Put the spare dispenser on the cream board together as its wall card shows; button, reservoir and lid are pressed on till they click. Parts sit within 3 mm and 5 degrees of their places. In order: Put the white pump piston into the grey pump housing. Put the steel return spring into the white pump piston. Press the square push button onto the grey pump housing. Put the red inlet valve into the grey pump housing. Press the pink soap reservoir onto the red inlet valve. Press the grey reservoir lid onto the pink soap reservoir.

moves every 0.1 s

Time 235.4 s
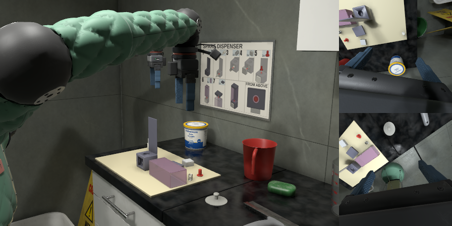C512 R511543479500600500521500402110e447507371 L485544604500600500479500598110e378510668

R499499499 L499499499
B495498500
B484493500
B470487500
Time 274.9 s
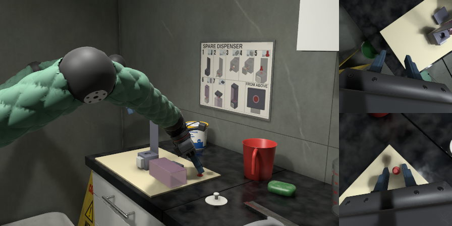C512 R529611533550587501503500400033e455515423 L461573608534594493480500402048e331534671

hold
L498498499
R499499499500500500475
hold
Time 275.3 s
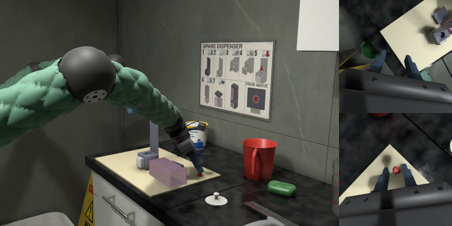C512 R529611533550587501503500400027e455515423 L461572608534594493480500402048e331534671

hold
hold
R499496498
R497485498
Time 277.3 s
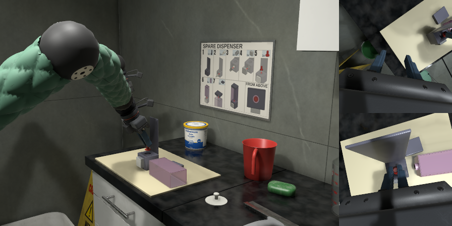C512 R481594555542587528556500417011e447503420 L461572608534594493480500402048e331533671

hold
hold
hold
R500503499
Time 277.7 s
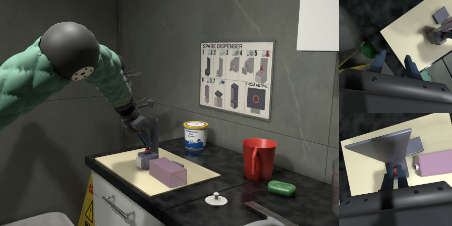C512 R481594555541587528556500417011e447503420 L461573608534594493480500402048e331533671

R500507499500501500500
R499510499
R499508499
R499507499
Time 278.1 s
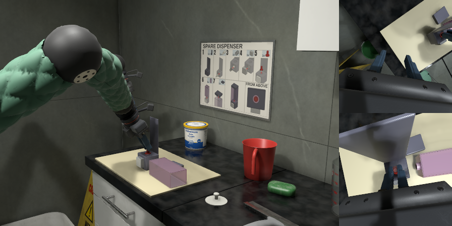C512 R481598555541587528556500417011e449505421 L461573608534594493480500402048e331533671

R499507499
R499505499
hold
hold
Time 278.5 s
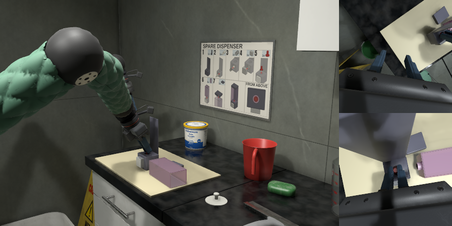C512 R481600555542587528556500417011e449506422 L461572608534594493480500402048e331533671

R500499499500500500508
hold
hold
hold
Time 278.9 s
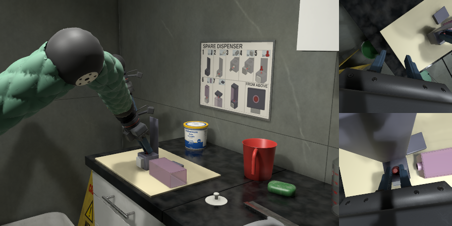C512 R481600555541587528556500417019e449506422 L461572608534594493480500402048e331533671

hold
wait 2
R496486495500501500500
R493475492499503501508e494491498
R494474489498508504500e493489501
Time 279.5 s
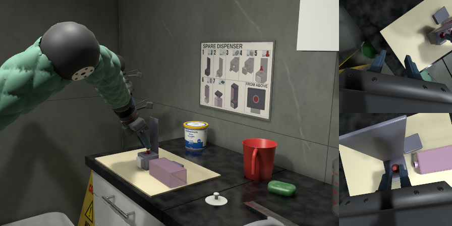C512 R479594553541587526553500415019e447503420 L461573608534594493480500402048e331533671

R497483487497513507514
R500489487496515508500
R502491487496516509507
R501492487496516509500
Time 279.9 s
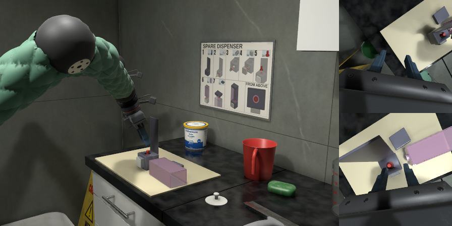C512 R480590548534593512533500406040e445500421 L461573609534594493480500402048e331533671

R501491487497517509508
R501491487498516509500e501502507
R502491486498516509509
R502492485499516509500
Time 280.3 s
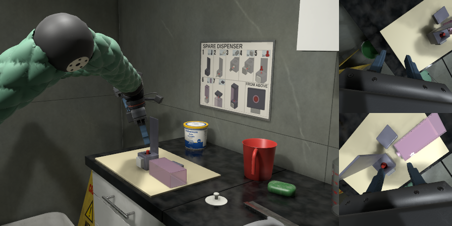C512 R480587543523597502509500400057e444499421 L461572608534594493480500402048e331534671

R504493484500517510511
R505494482500516510500
R507494481500516510507
R509497480501516510500e507511493
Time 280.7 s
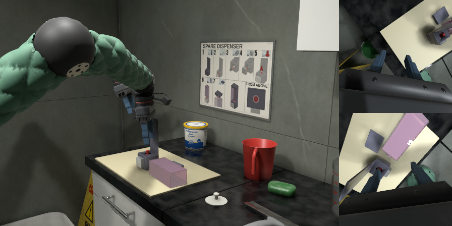C512 R483585536509600499485500401075e446501417 L461573608534594493480500402048e331534671

R510500481502516509504e507512492
R511502482502516509500e509515492
R512504483503516509500e510517491
R513506483504516509500e510517490
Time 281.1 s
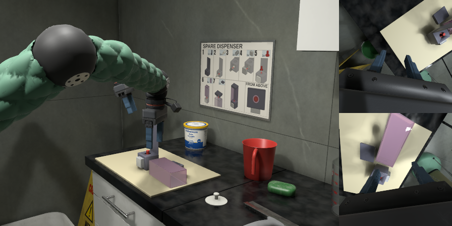C512 R488586529495600502462500407079e448505411 L461572608534594493480500402048e331534671

R513507484504516509503
R513507484505516509500
R513508485505516508500
R514509485506516508500
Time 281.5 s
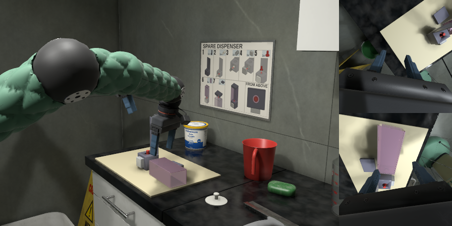C512 R494590523484598511441500419082e450512403 L461572608534594493480500402048e331534671

R514508486506516507500
R515508486507517507500e507519486
R514509487507516507500e506518486
R514508487507515506500
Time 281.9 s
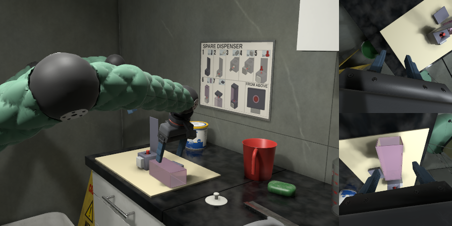C512 R501595517478594526424500435082e452518395 L461572608534594493480500402048e330534671

R514507488507514505500
R511506490505511504500
R507504493504508502500
hold
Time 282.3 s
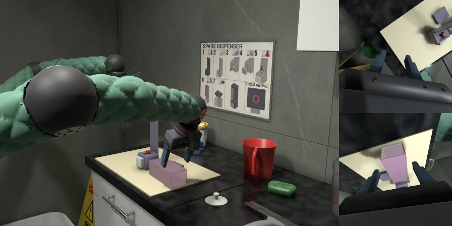C512 R505597514478591536415500447082e452523388 L461573608534594493480500402048e330534671

R500499498501501500500
hold
hold
R499509500
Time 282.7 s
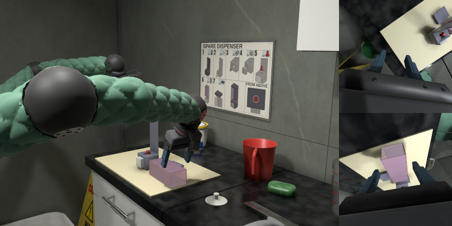C512 R505597514478591536415500447082e452523387 L461572608534594493480500402048e330534671

R498519500
R497525501e509514509
R497524501e508513509
R497520502e508512509
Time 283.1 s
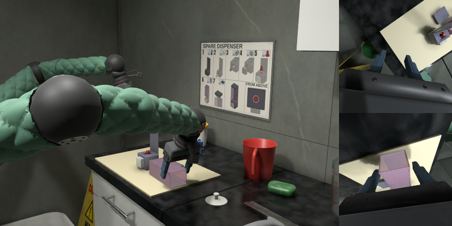C512 R505607515478591536415500447082e454527388 L461573608534594493480500402048e330534671

R498516501e508512508
R499509500e506509507
hold
R499498499
hold
